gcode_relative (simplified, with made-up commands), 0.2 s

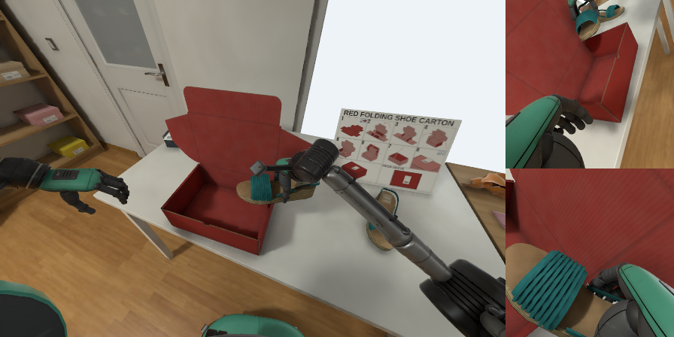R 456 -30 963, -1 1 -100, 97 22 0, 57, tips 15 8 125, 21 81 125, 4 80 125, -12 79 122, -28 78 109. L 340 449 962, 4 -7 -100, -51 86 -8, 66, tips 14 -6 124, 21 -87 125, 4 -87 125, -13 -88 121, -28 -89 109. Base. Head 7 39. Camera 116 11 1358, 72 10 -69, 12 -99 -1

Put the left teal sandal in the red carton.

T1 G91 G1 X8.0 Y44.3 Z-1.0 A0.0 B0.1 C-5.4 S42.2
T2 G91 G1 X0.0 Y0.0 Z0.0 A0.0 B0.0 C0.0 S66.3
